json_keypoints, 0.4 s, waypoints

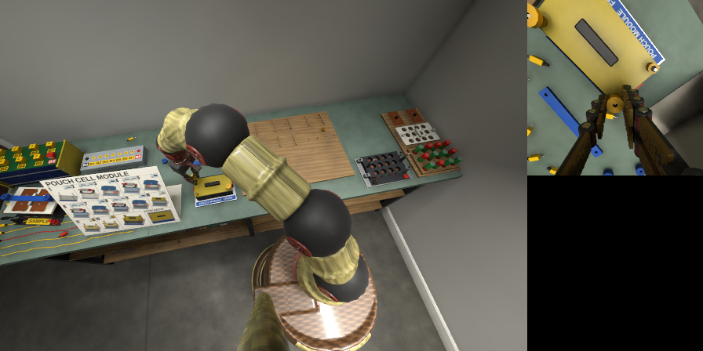R 478 470 98, 0 0 -100, -84 55 0, 22. Camera 40 191 942, 45 -5 -89, -9 -100 0
{"arm": {"points": [478.5, 470.4, 218.3, 495.7, 458.6, 98.3, 460.9, 481.4, 98.3]}}

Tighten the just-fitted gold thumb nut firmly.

{"arm": {"points": [479.4, 471.3, 218.3, 479.5, 453.3, 98.4, 478.5, 489.1, 98.3]}}
